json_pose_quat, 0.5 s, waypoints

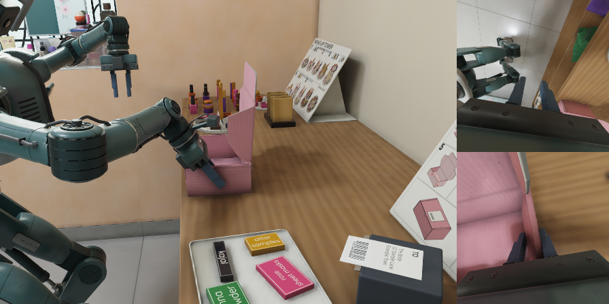R 556 -189 836, 56 -8 -82, -12 -99 2, 28. L 333 257 969, -2 -17 -98, 100 -9 0, 30. Base. Camera 396 -1077 1259, 19 91 -36, 98 -22 -3
{"right": {"position": [0.556, -0.189, 0.836], "rotation": [0.026, 0.953, -0.055, 0.297], "gripper": 0.028}, "left": {"position": [0.333, 0.257, 0.969], "rotation": [0.058, 0.736, 0.671, -0.065], "gripper": 0.030}, "base": [0.000, 0.000, 0.000]}

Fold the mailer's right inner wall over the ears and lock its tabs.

{"right": {"position": [0.555, -0.190, 0.833], "rotation": [0.026, 0.956, -0.057, 0.288], "gripper": 0.014}}
